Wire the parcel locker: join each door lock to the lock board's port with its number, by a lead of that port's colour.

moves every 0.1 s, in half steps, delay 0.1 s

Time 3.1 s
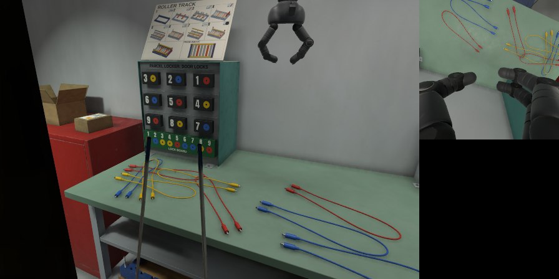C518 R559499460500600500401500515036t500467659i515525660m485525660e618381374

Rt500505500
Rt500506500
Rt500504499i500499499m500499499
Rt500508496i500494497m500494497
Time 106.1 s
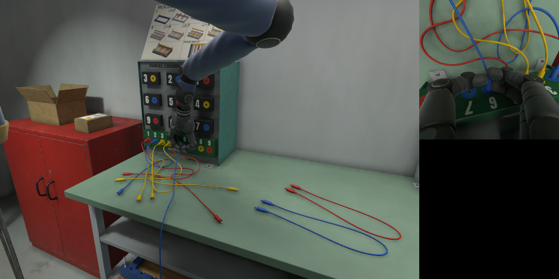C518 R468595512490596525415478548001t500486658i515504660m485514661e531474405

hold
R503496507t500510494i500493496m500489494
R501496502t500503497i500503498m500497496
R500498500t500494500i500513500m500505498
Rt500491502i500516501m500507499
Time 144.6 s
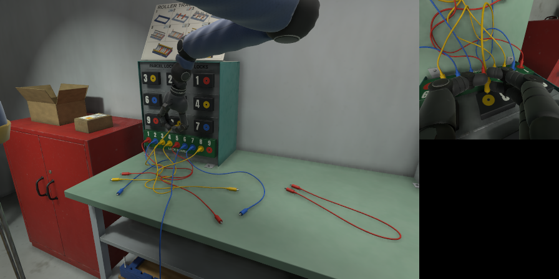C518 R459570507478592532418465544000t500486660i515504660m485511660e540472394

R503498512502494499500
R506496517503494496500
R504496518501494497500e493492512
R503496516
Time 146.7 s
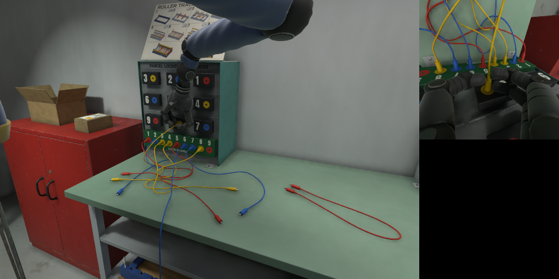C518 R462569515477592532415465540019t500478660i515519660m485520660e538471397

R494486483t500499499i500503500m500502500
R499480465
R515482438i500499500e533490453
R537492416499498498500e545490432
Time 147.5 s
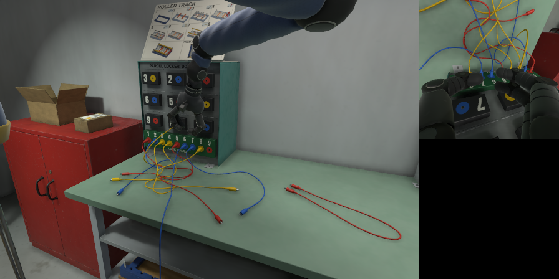C518 R480570490479593531410469531022t500477658i515522660m485522660e553467373

R603526438498468486500e530486433
R604526439498466486500e525488437
R606528443499466485500e522488443
R611530445499466485500e519488447
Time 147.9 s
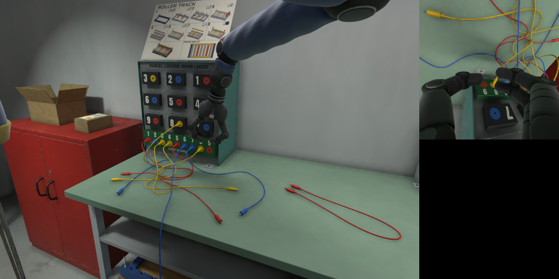C518 R503576477482595525403479508022t500477658i515522660m485522660e559464360

R613530449498466486500
R611528449496464486500
R610530452498464487500
R613530453498464487500e508492474
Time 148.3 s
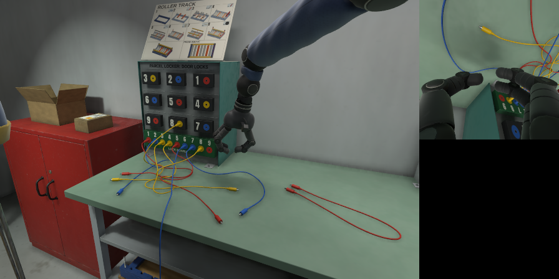C518 R528583466485597520402488483022t500477658i515522660m485522660e562463350

R612532456497466488500e505492482
R613530458497466488500e503494488
R614532457497464488500e502502495
R614530461498464487500e501500502
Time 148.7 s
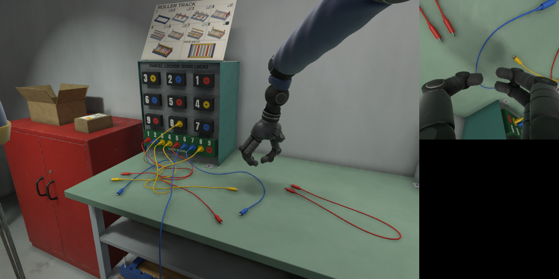C518 R552591457487598514409494458022t500477658i515522660m485522660e563461346

R612536460497466488500e497500508
R609534464497468488500
R605534465498472490500
R596534470497478493500
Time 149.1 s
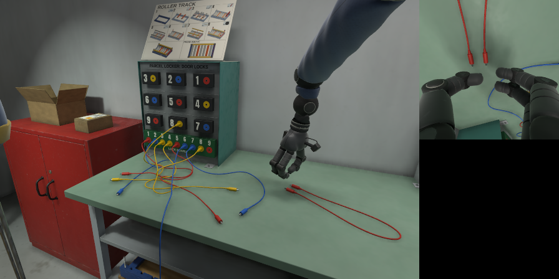C518 R576599450491599510422499438022t500477658i515521660m485522660e563461347

R581532475497486495500
R561528484500492496500
R534522493
R513514498
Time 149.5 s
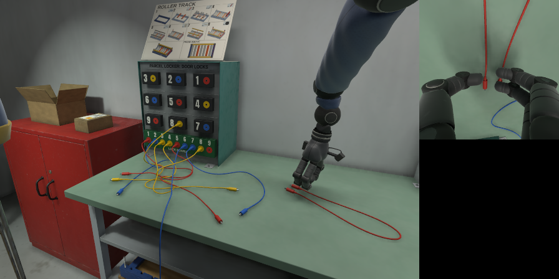C518 R591606446492599508427500432022t500477658i515521660m485522660e561464350

R502506499
hold
R497496499
hold
hold
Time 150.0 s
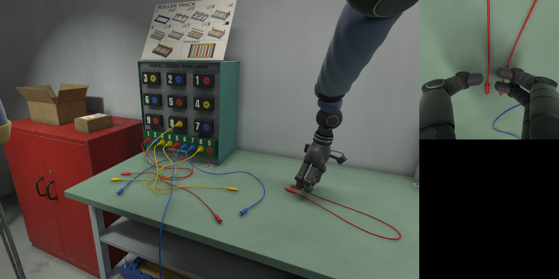C518 R591607446493599508426500432022t500477658i515521660m485522660e561465351

hold
hold
R497494499
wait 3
R496500502
R495504503
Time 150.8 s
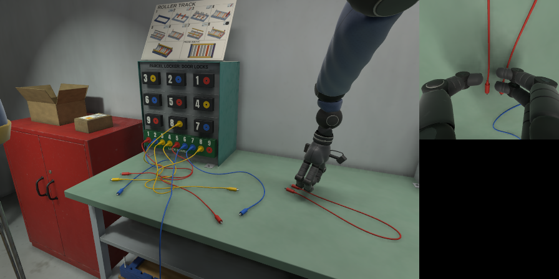C518 R591607446493599508426500432022t500477658i515521660m485522660e561465351

R494510505
R494514505500498500500
R492518506
R492520506
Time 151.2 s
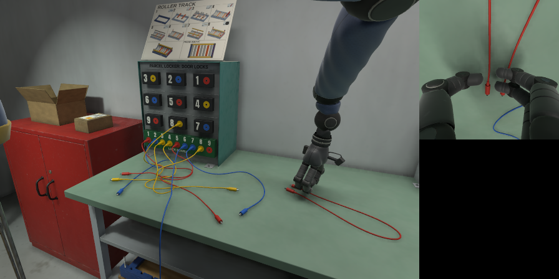C518 R591610447493599508427500432022t500477658i515521660m485522660e560467354

R487516510
R485510514
R484502517
R483500515
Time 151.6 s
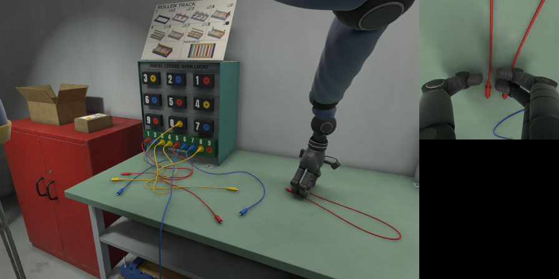C518 R588614450492599508427500432022t500477658i515521660m485522660e559469357

R484500512
R485500511
R488500508i500501501
R491500504m500499500
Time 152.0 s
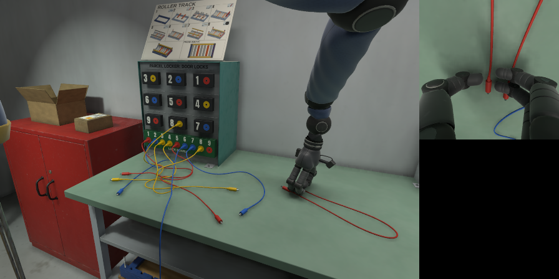C518 R586614453492599508427500432021t500477658i515521659m485522660e558470358

hold
Ri500502502m500500501
Rm500500501
hold
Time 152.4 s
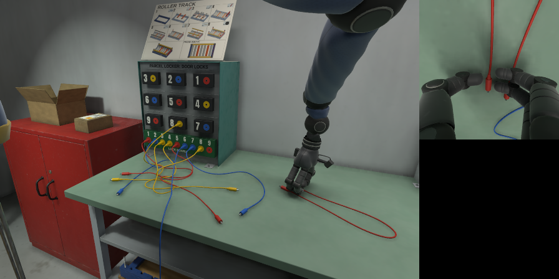C518 R585614453492599508427500432021t500477659i515520659m485521660e558470359

Rt500504500i500498502m500496500
R499500498t500505500i500496501m500495500
R501500497m500495500
R500500496t500504500i500496501m500495500
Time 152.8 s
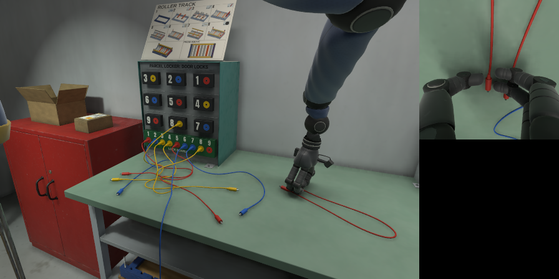C518 R586614453492599508427500432014t500481659i515518659m485517660e558470359

R500498496t500503500i500496501m500495500e498504510
Rt500503500i500496501m500495500e497500512
Rt500504500i500496501m500495500
Rt500499500i500496501m500501500
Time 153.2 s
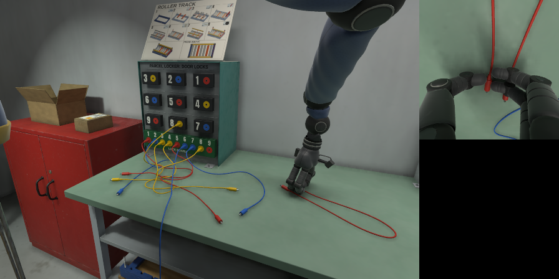C518 R586614453492599508427500432006t500484659i515513659m485513660e558469359

Ri500496501
R499498498i500495500
Ri500495500
Ri500496501
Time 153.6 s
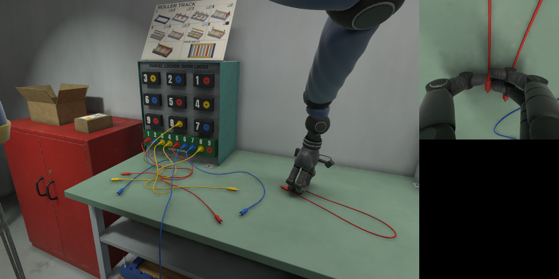C518 R586614453493599508427500432006t500483659i515508660m485514660e558469359

Ri500496501
Rt500502499i500501500
Rt500506497i500498498m500495498
hold
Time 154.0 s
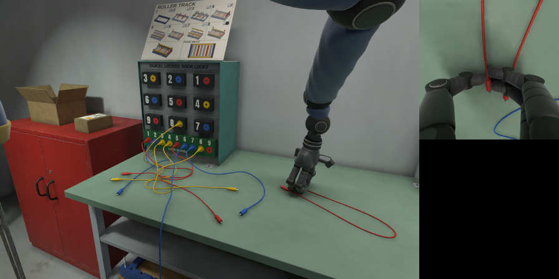C518 R586614453493599508427500432005t500483659i515506660m485514660e558469359

Rt500504499i500499500m500496499
Ri500499500
R497494499
R493486499i500498499m500496498
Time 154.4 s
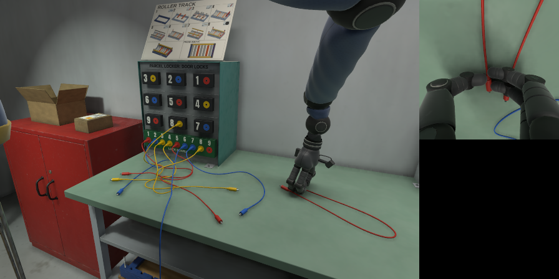C518 R586614453492599508427500432003t500485658i515506660m485514661e558469359

R487474500
R467460505500508500500t500504498
R445450511501518502500i500497499m500495498
R419448516502528504500t500505498
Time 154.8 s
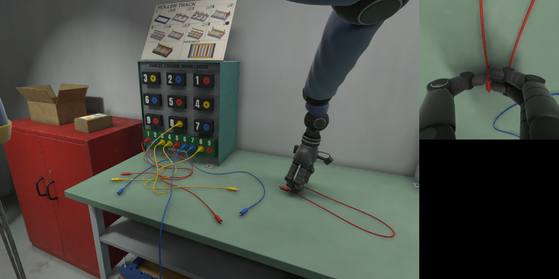C518 R582608453493599508424500435003t500485658i515506660m485514661e560465355

R401450520503538505500i500496498m500495497
R386456525501546506500t500506497m500494497
R381460530502550508500t500506497i500495498e500506496
R376466532502550510500t500507496i500495497e498508501
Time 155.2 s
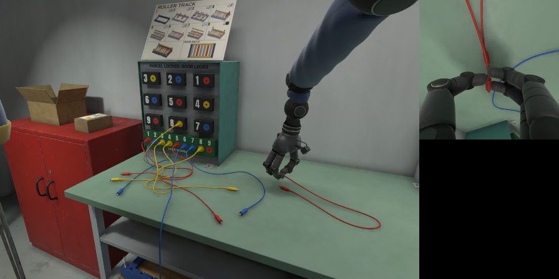C518 R560599458493599512409498459002t500485659i515506660m485513661e562465350

R375472531502550510500i500494497m500493496e496514506
R371474532503552512500t500508496m500492496e494520512
R374478533503552512500e491520524
R376482537502550513500t500509495i500494496
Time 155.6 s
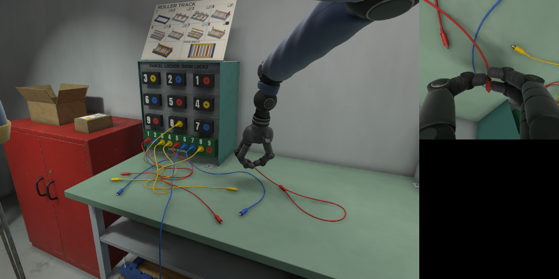C518 R535593465492598518400492495002t500485659i515505660m485513661e561467352

R374486542502550514500i500493496m500491496
R377492545502548514500t500509495m500490495
R381496548503546512500e477532553
R389504555503540512500t500511494i500492496e470534563
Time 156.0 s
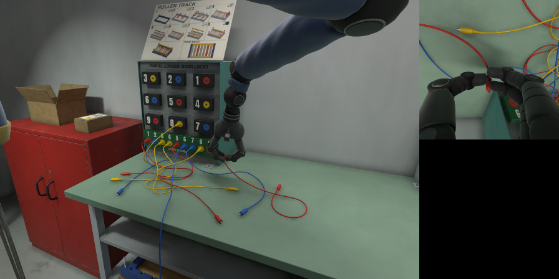C518 R509591474490597523406483531001t500486659i515505660m485513661e556474363

R408512559502532510500e467530566
R442516561501520506500t500512493i500492495m500489494e468530559
R474518557502512504500e472524549
R496510542t500513492i500491494m500487493
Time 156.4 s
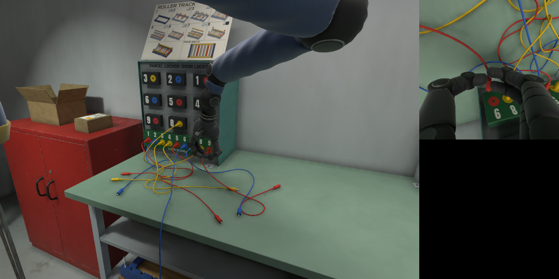C518 R493594487490596526416478549001t500486659i515505660m485514661e550479375

R502502523
R502498510t500511493i500492495m500489494
Rt500509495i500493496m500490495
hold
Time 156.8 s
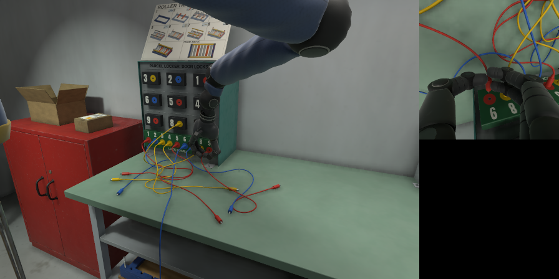C518 R493596492489596526416477550001t500486659i515505660m485514661e548480377

R497496499
R498496501
R503496505500498500500
R505494511499494498500
R508494516501494497500
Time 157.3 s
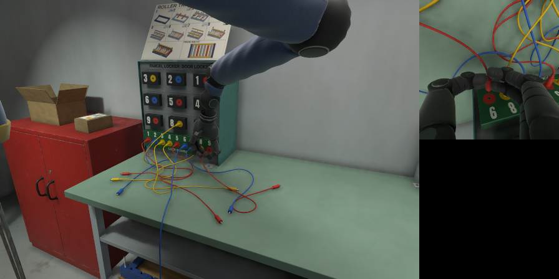C518 R494596493489596526416477549001t500486659i515505660m485514661e548479378

R508494521501494497500
R506496517
R504496514
R502496510
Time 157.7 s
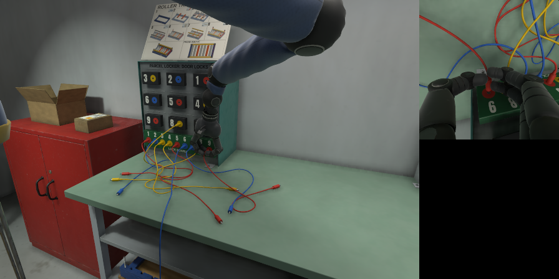C518 R496595497489596526414478546001t500486659i515505660m485514661e547479381

R503494512
R505494520t500510494m500489495
R507494523t500512493i500491495m500488494
R508494521t500513492i500491494m500488493
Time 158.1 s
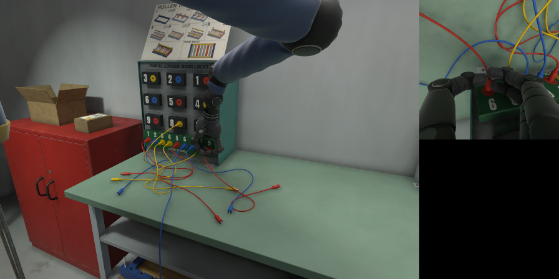C518 R497595499489596526414478546001t500486659i515505660m485513661e546479382

R507494519m500488493
hold
hold
R502496510t500511494i500493496m500489494
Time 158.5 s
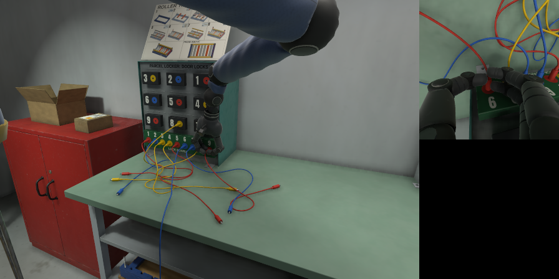C518 R497595499489596526414478546001t500486659i515505660m485513661e545479383

R499498503t500503496i500502498m500497496
R499498503t500494500i500513500m500505498
Rt500491501i500516501m500508499
Rt500491502i500516501m500509500
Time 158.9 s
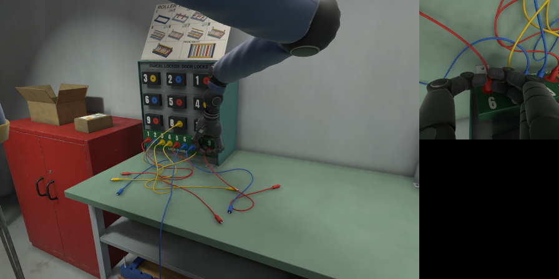C518 R497595500490596526414478546007t500483658i515511659m485515659e546479383

R495494494i500508501m500505501
R494484483t500499500m500503500
R493474468m500501500
R495468443498504501500i500499500m500499500e525482459
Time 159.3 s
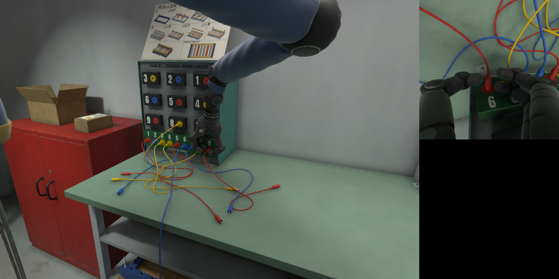C518 R497594498490596526414478546023t500476659i515522660m485522660e548478380

R503468417496508500500m500499500
R526478401493514499500
R551492398490522498500
R573506406488528497500e526494434
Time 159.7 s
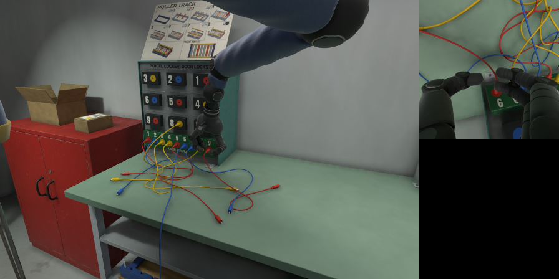C518 R500589480492597524418480553022t500477659i515521660m485521660e555475365

R583516418485532496500e520492449
R592522432485534496500e515494457
R599526438485534496500e512498461
R602528445486532493500e509506467
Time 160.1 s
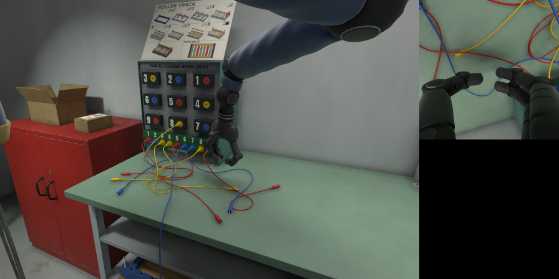C518 R519593464499599516432488572022t500477659i515521660m485521660e559473355

R602530449488532493500e506506475
R597532458489530492500e503510483
R591534468492526493500e500512491
R576534477495520494500e498514496
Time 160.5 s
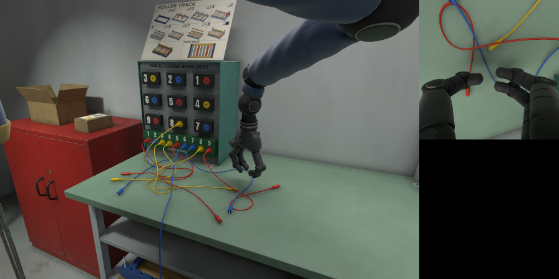C518 R541600454506600507449496586022t500477659i515521660m485521660e560475350

R559528485497514495500e497510504
R534522493
R517512499498502496500
R504504500
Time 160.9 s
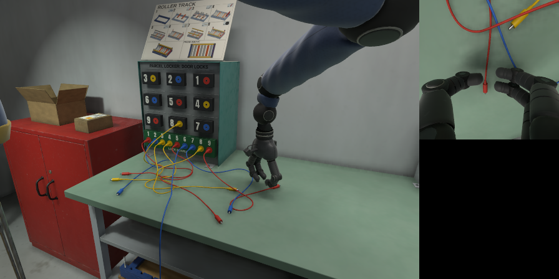C518 R552606451508600505457499590022t500477659i515521660m485521660e560476350

hold
hold
hold
R503500501
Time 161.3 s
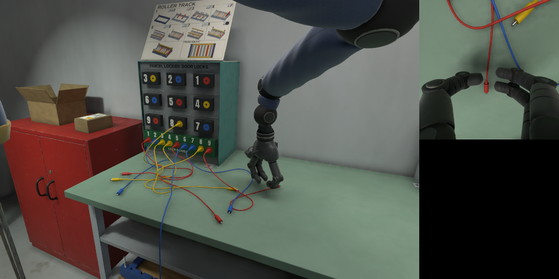C518 R553607452509599504457500590022t500477659i515521660m485521660e560476351

R511506504500498500500
R517514507500496500500
R522518509502494499500t500504500i500496500m500496500
R522518509t500505500i500495500m500495500
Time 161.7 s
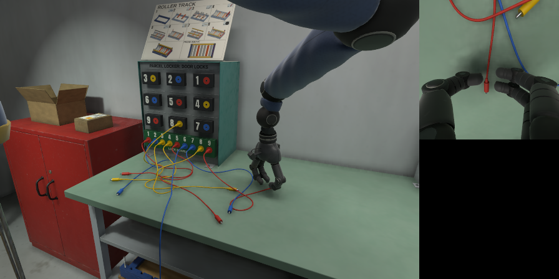C518 R556610453509599504455500589020t500478659i515521660m485520660e559478352

R520518506500496500500i500495500m500495500
R512514506500498500500t500504500i500495500m500495500
R506508504t500503500i500495500m500495500
Rt500504500i500495500m500495500
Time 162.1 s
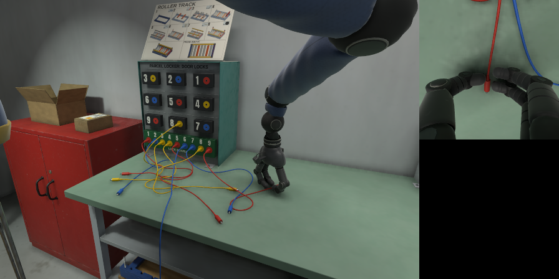C518 R560614455509600505453500588009t500483659i515514660m485514660e558479354

Rt500504499i500496500m500495500
Rt500499500i500496501m500501500
Ri500495500m500501499
hold
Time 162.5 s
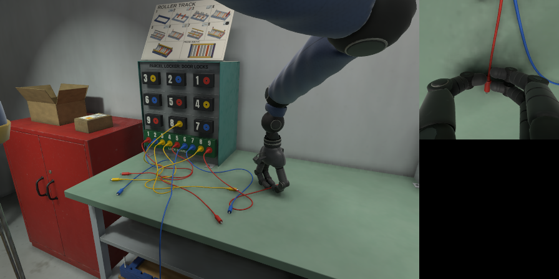C518 R560614455509599505453500588006t500483659i515509660m485513660e558479354

R499498498i500495500
Ri500496500
Ri500496500
Rt500506498i500498499m500497499
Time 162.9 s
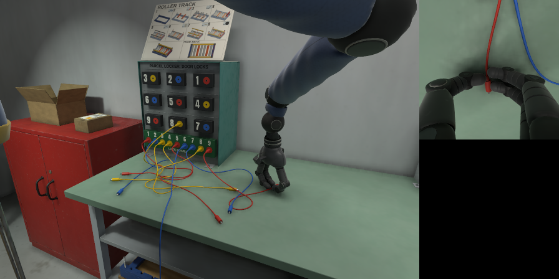C518 R560614455509599505453500588004t500483659i515505660m485514660e558479354

hold
R499496498t500505498
R506492504t500504498m500496499
R517484512t500504498i500497499
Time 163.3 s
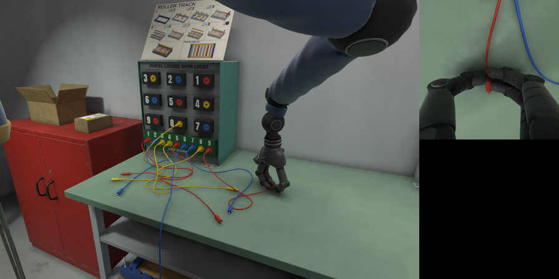C518 R561613455509599505453500588002t500485659i515506660m485514660e558479354

R526464523t500505497i500497498
R523446534t500506497i500496498m500495498
R484432541
R433428541e494474534
